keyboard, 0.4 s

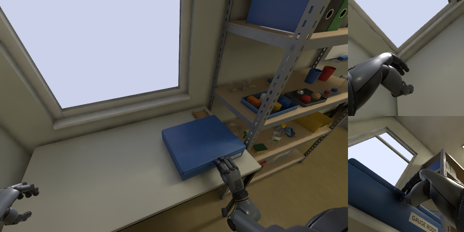R 209 621 394, -38 17 91, -6 -99 16, 9, tips 17 34 124, 24 58 125, 6 61 125, -14 58 120. L -450 505 178, -8 95 29, 26 30 -92, 40, tips 16 -19 123, 26 -75 125, 6 -75 125, -15 -75 121. Base. Head -22 40. Camera 1500, 0 64 77, 100 0 0

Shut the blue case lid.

R> f5 x9
